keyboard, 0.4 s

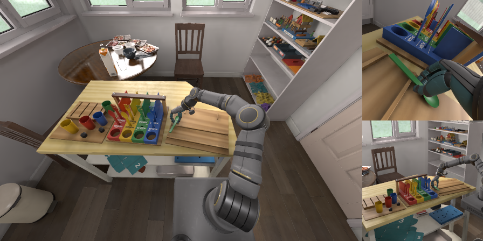R -30 620 486, -4 97 -25, -98 2 22, 12, tips 14 28 105, 18 54 106, 3 52 106. Base. Head 0 52. Camera 644, 0 78 62, 100 0 0

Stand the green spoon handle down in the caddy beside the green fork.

> x12 thumb -1 1 -1 index -1 -3 0 middle 0 -5 -1
